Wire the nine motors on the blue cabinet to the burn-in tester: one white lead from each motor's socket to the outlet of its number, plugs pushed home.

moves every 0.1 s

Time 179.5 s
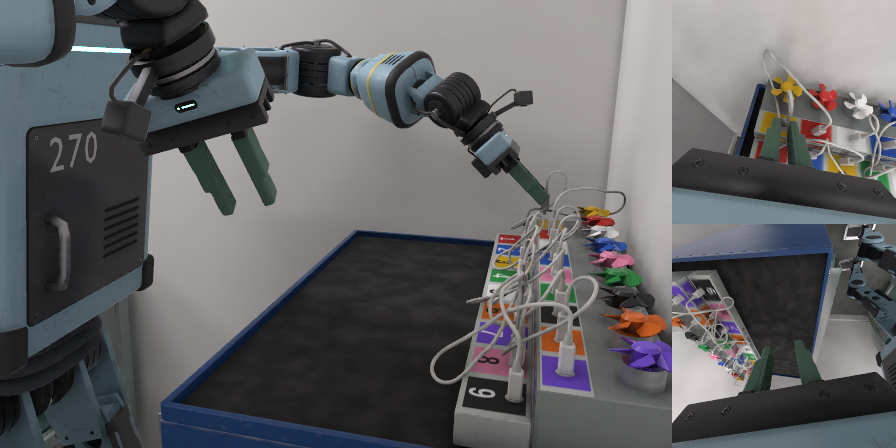C514 R481529391533586539406528519030e408493317 L583551500567571479470500405011e489500563

L498499491
L499505494
L500509498
L500507500
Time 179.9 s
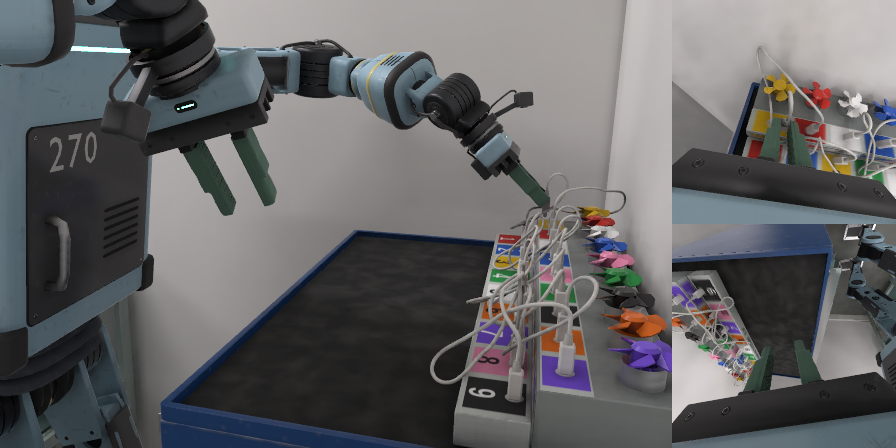C514 R481529391533586539406528519030e408493317 L583553498567571479470500405011e490501562

hold
hold
L502501502
L505502504
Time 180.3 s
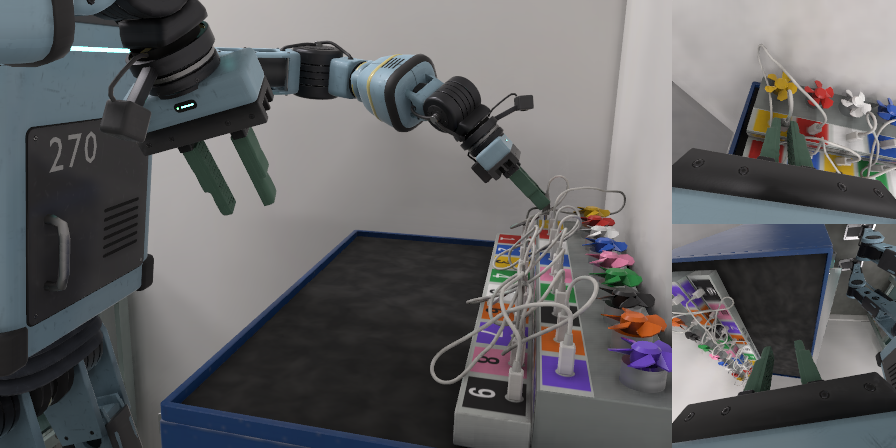C514 R481529391533586539406528519030e408493317 L583554498567571479470500405011e490501561

L507503505
L507503506
L506502505
L505502504
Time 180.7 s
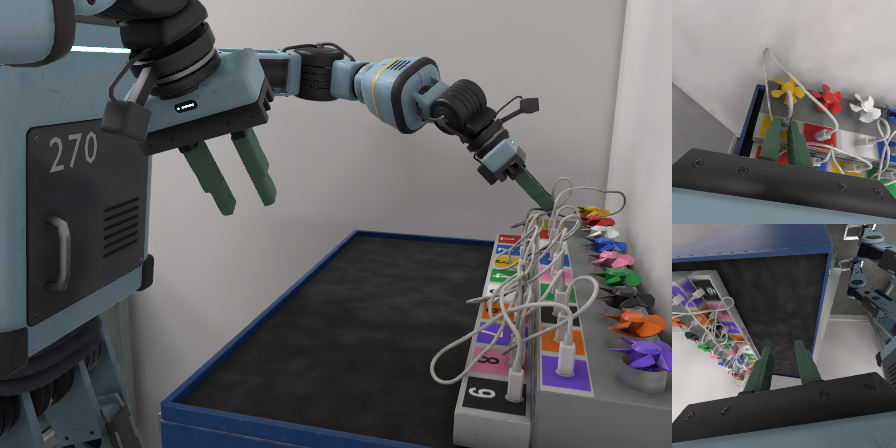C514 R481529391533586539406528519030e408493317 L586555500567571479470500405011e490502561

hold
hold
hold
L501500501
L501501501500500501500
